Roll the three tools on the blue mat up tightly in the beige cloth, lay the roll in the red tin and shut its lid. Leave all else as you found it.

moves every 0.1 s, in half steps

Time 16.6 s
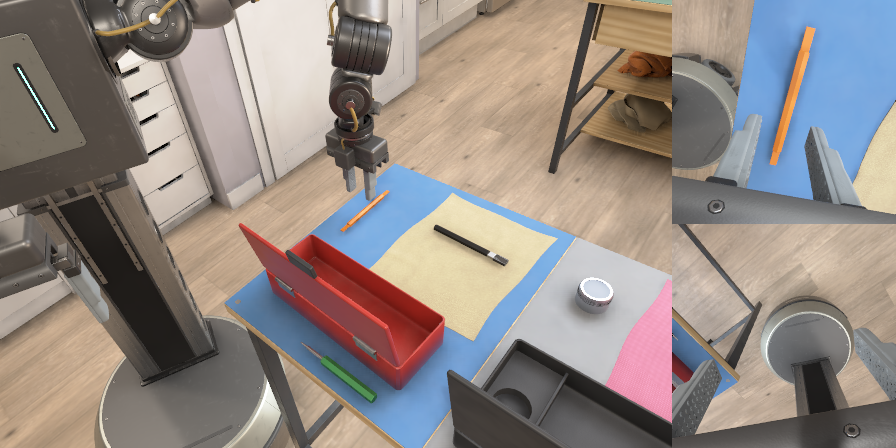C542 R413594320500600500408500460110e355492329 L495649432500600500575500434037e507534473

L501536498500502500500
L503544497
L501542498500502500500
L501538498
L500528500
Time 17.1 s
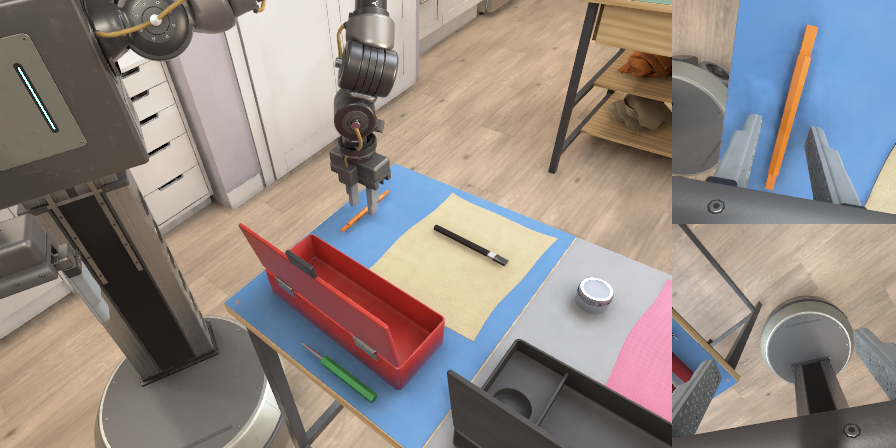C542 R413594320500600500408500460110e355492329 L496657432500600500574500433037e510542471

L500518500
hold
hold
hold
L500500500500500500463
hold
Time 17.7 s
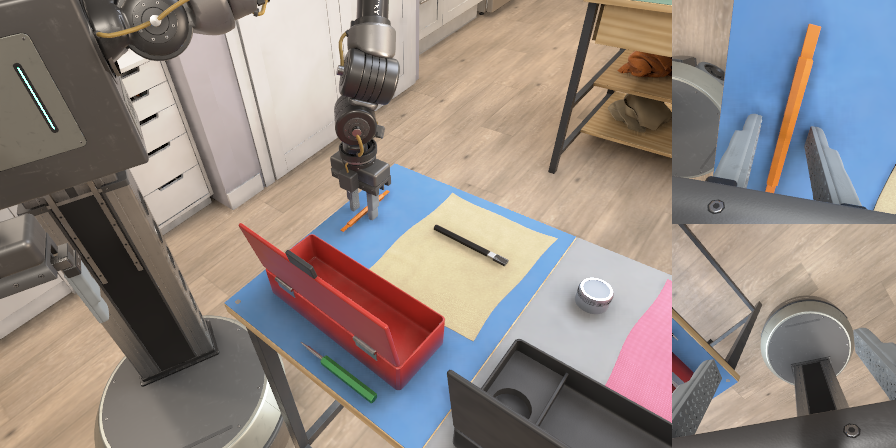C542 R413594320500600500408500460110e355492329 L496661432500600500574500433037e511544470

hold
hold
hold
hold
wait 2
L501486498500502500500
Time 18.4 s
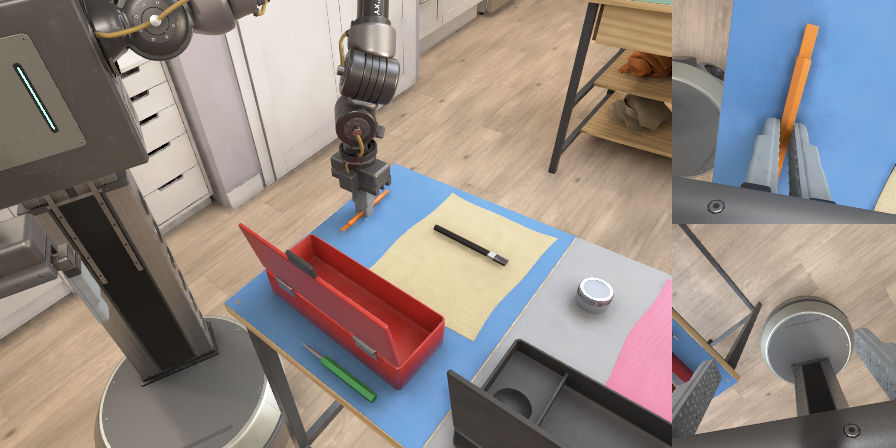C542 R413594320500600500408500460110e355492329 L496661432500600500574500433009e511544470

L508472496500508500500
L528466489500524500500
L550470482500542500500
L575480474500560500500
L591490467500574500500
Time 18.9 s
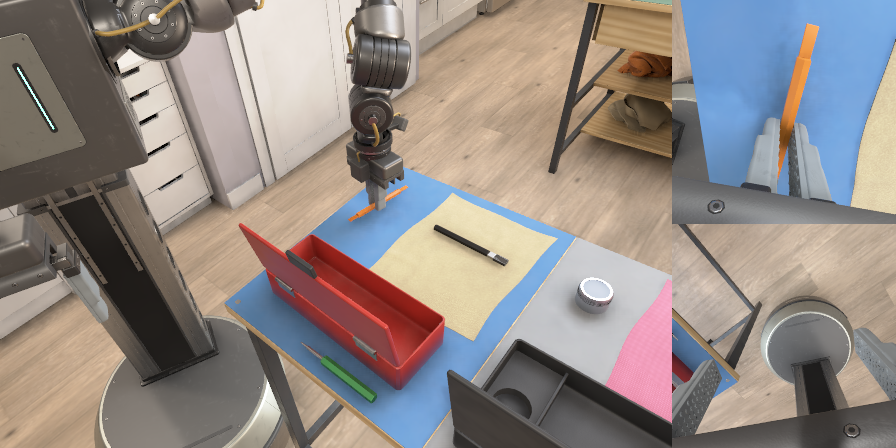C542 R413594320500600500408500460110e355492329 L503655429500600500559500419009e509540471

L598494465500580500500
L599494464500582500500
L602494463500584500500
L602496463501584498500
L599496464501584498500
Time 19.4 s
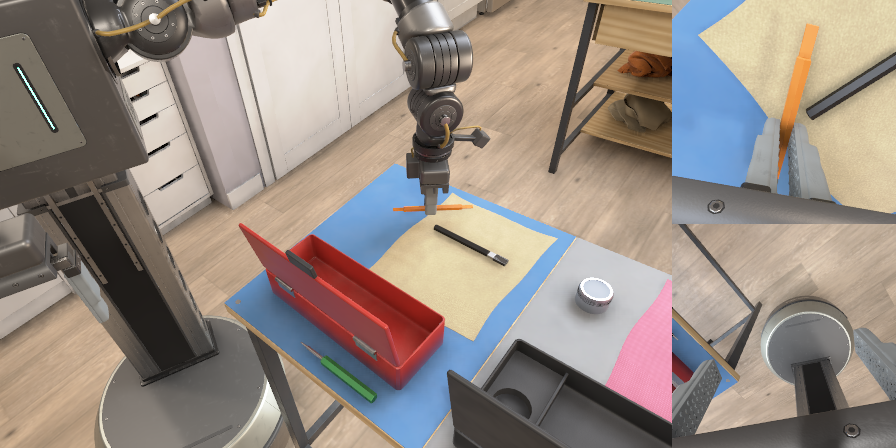C542 R413594320500600500408500460110e355492329 L528653421499600500494500400009e513548467

L599496464500584497500
L591500467498576499500
L579506472500566500500
L554516480501548498500
L529526488501528498500
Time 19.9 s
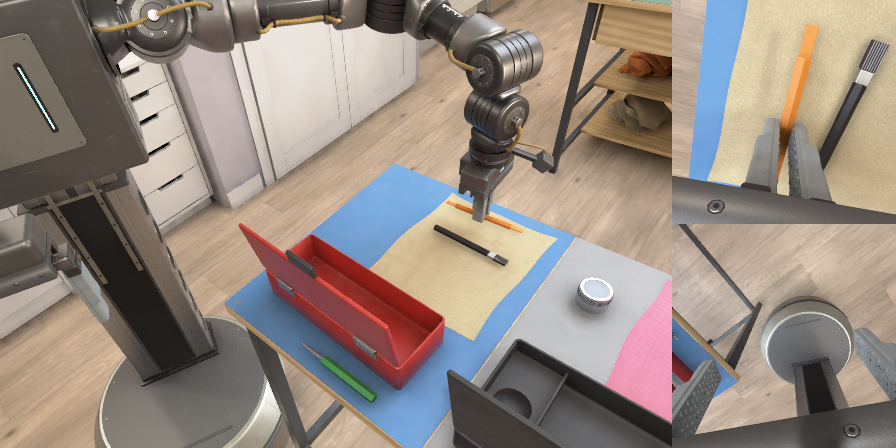C542 R413594320500600500408500460110e355492329 L550653413499600500436499423009e516566458

L511532496
L503532500
L500522500
L500512500500500500510
L500504500500500500506
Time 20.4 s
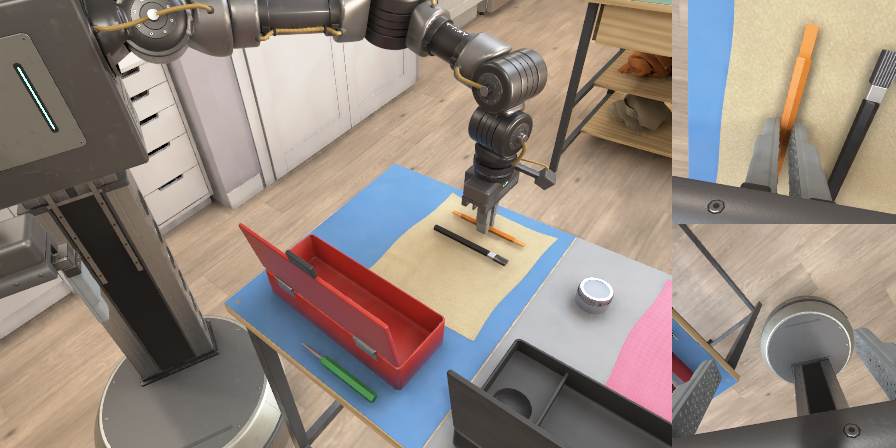C542 R413594320500600500408500460110e355492329 L552660413500600500430500429009e516571455

L500502500
hold
hold
hold
L498482499
L495464496501500498515
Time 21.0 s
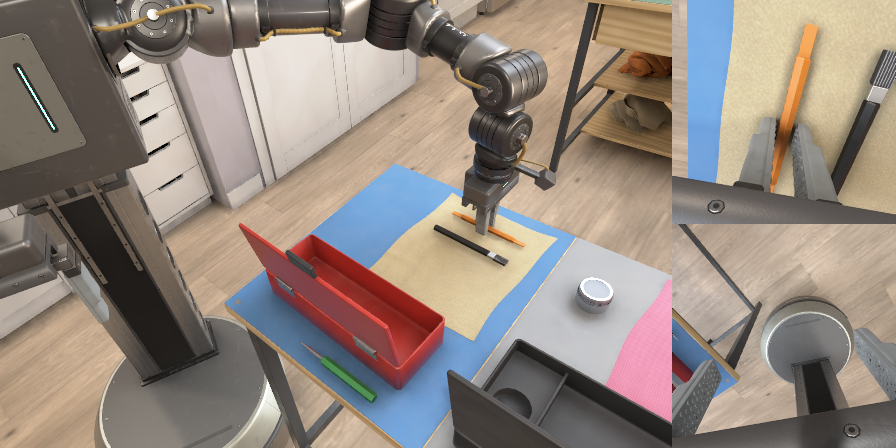C542 R413594320500600500408500460110e355492329 L552660412500600500430500429015e516570455

L484446481
L471442470501500498500
L469452466501500498500
L472466468e506482490
L473478470501500498500e507478485
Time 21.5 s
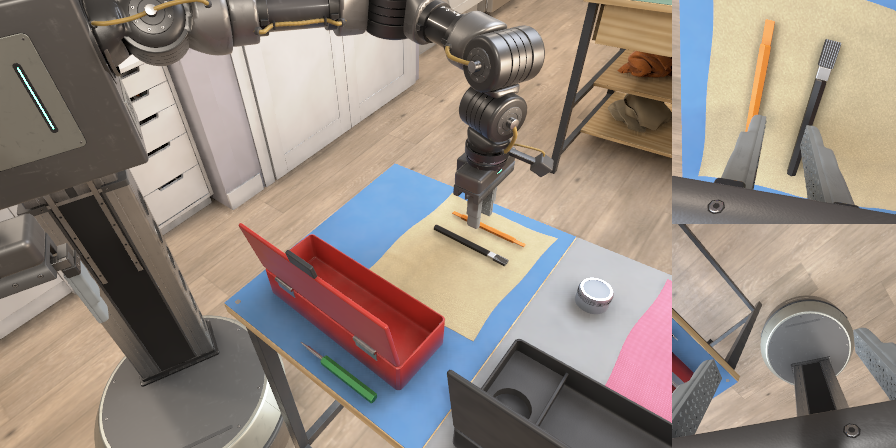C542 R413594320500600500408500460110e355492329 L547648407501600501430502429031e517566455

L474478472501498498500e507478485
Re500498500 L474478472e506478484
Re498500499 L474476472e506476481
Re497500497 L473476470501500498500e505472478
Re498502496 L471476470e505474475
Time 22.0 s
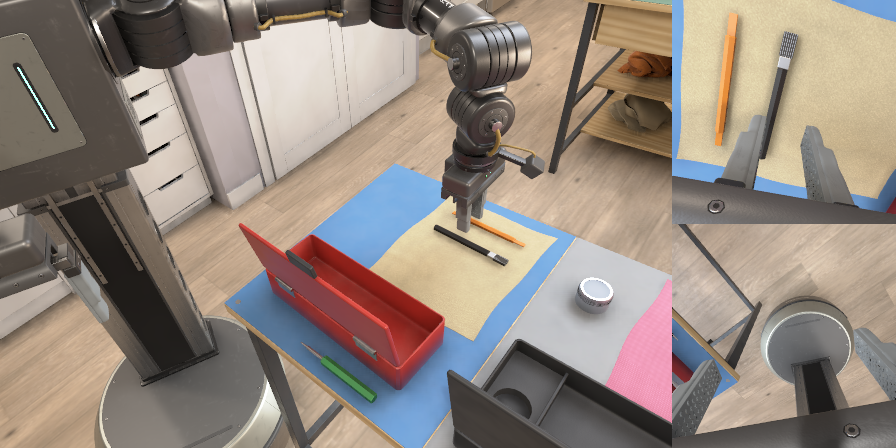C542 R413594320500600500408500460110e355492329 L540643399502600502431503428031e518560451

L472476468503500500500e505474475
Re500498500 L469472466503498500500e505470470
Re499498504 L456462452503498497500e506458456
L442450438504498495500e505446444
L436442430504500495500e501436428
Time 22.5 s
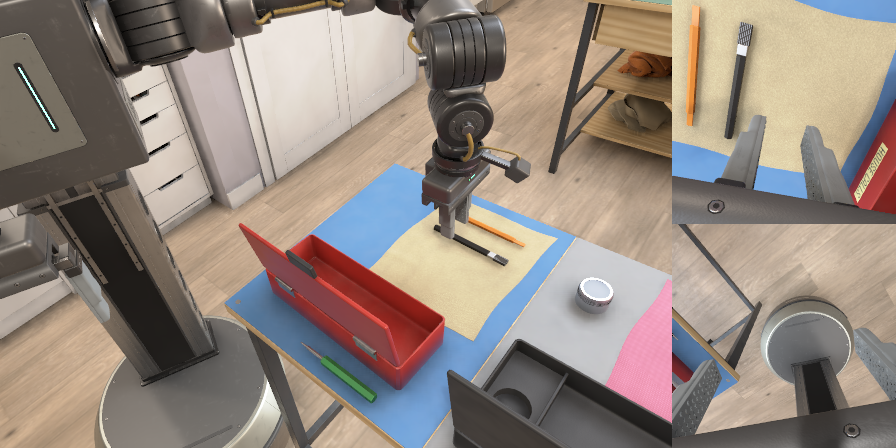C542 R413594320500600500408500460110e355492329 L531634388504600504431506427031e519551442

L433442427505500497500e498436419
L435442429505498497500e491438411
L435444429505498497500e486434412
L433444427504498495500e472416403
L432446429507500495500e462412399
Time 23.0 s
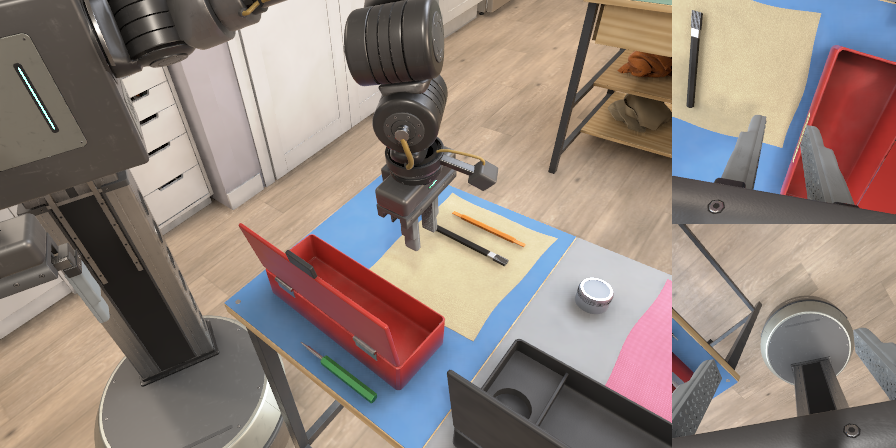C542 R413594320500600500408500460110e355492329 L515620370508599509433512427031e517534420

L430448428508500494500e450412395
L427450428509500492500e444428392
L427452428511500491500e430430391
L429456429511500491500e422438391
L431466430512500489500e418454393
